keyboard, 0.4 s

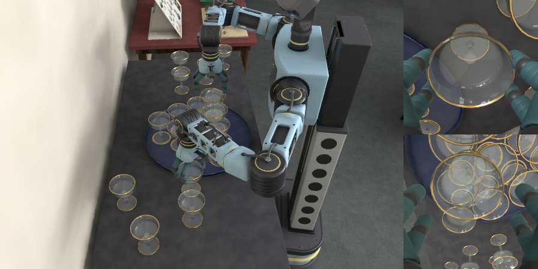R 23 834 1139, 0 100 0, -100 0 -5, 90, tips 19 -53 131, 19 53 131, -19 53 131, -19 -53 132. L -50 951 826, -1 100 -1, -65 -1 -76, 71, tips 18 44 131, 19 -43 132, -19 -43 131, -19 43 132. Base. Camera 1080, -1 69 73, 100 1 0

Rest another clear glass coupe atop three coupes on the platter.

R> a34 f3 w83 q3 L> a16 r52 w52 q10 x15
